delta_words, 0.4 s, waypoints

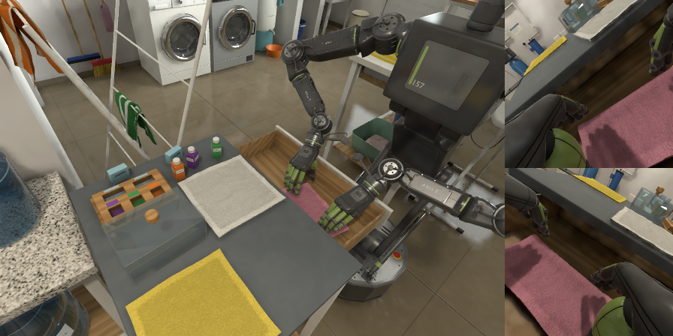R 230 722 671, 8 97 -24, -68 -12 -72, 96, tips 15 -10 124, 21 104 125, 4 104 125, -12 105 122, -28 103 103. L 307 720 527, -20 98 -6, 84 20 51, 96, tips 15 11 124, 21 -104 125, 4 -104 126, -12 -105 122, -28 -100 105. Base. Camera 1495, 4 70 72, 100 -6 0

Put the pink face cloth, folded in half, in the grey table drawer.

R up 31 away 1 tipaway 0t500500500i500500500m500500500r500500500l500500500 L right 1 up 31 away 1t501499500i500500500m500501500r500500500l499497498 B500500500
